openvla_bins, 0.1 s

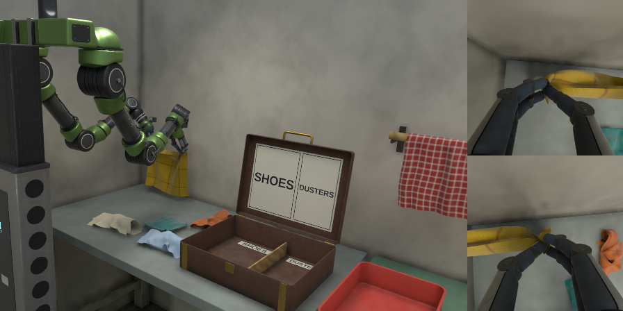R -266 -23 2061, 19 82 53, 81 17 -56, 0, tips 0 -6 147, 12 6 148, -12 7 147. L -435 -58 2177, 19 82 53, 81 17 -56, 0, tips 0 6 146, 12 -6 147, -12 -7 146. Base. Camera 1532, 5 -97 -23

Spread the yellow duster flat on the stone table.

128 128 128 128 128 128 0 128 128 128 128 128 128 128 128 128 128 128 128 128 128 128 0 128 128 128 128 128 128 128 128 128 128 128 128
